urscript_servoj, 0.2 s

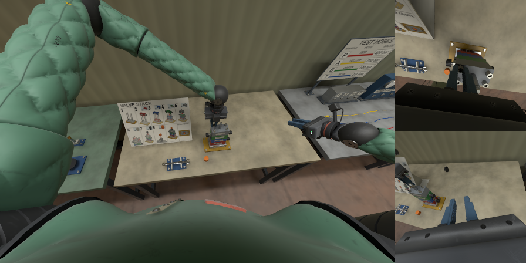R joints 83 105 -109 138 51 -18 -157, 527 -451 319, 72 39 -57, 48 -88 0, 20. L joints 102 12 -125 113 -91 56 101, 595 -90 210, 0 0 -100, 8 -100 0, 12. Torso joints 859. Base. Head 1 55. Camera 132 -6 807, 57 1 -82, 2 -100 0
servoj([1.4543, 1.8250, -1.9018, 2.4051, 0.8961, -0.3121, -2.7345]) # right
rq_move(208) # right
servoj([1.7849, 0.2178, -2.1783, 1.9648, -1.5907, 0.9747, 1.7713]) # left
rq_move(227) # left
set_torso([0.859])
set_base([0.000, 0.000, 0.0000])
set_head([0.0156, 0.9622])

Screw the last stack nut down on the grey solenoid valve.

servoj([1.4544, 1.8249, -1.9025, 2.4049, 0.8953, -0.3118, -2.7338]) # right
servoj([1.7866, 0.2156, -2.1815, 1.9638, -1.5889, 0.9711, 1.2912]) # left
rq_move(254) # left
set_base([0.000, 0.000, 0.0003])
